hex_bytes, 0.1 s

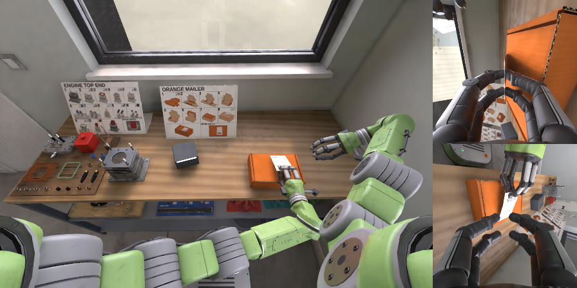R 426 587 409, -74 67 3, -67 -74 2, 14, tips 18 -15 147, 18 15 147, -18 15 147, -18 -15 147. L 304 661 367, 3 30 95, -1 96 -30, 0, tips 18 4 145, 18 -6 145, -18 -5 145, -18 5 145. Base. Head 0 52. Camera 1626, 0 79 62, 100 0 0

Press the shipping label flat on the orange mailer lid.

7C6889909800800800E24800800800800800800800800800800800800800800800800800800FFF800800800800800800800800800800800800800800800800800
